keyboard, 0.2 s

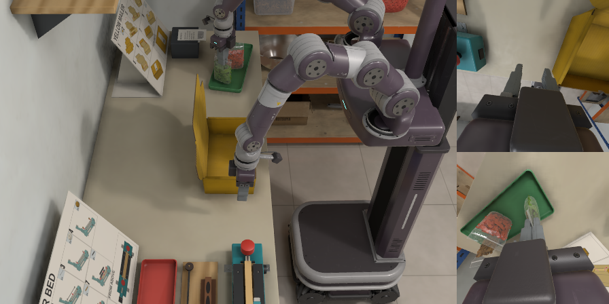R -21 1232 1619, -1 100 0, -58 -1 -82, 5. L 40 1230 993, -7 100 0, 0 0 100, 42. Base. Camera 1344, 0 73 68, 100 0 0

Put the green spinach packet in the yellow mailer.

R> d4 r38 s17 k1 e6 j2 x5
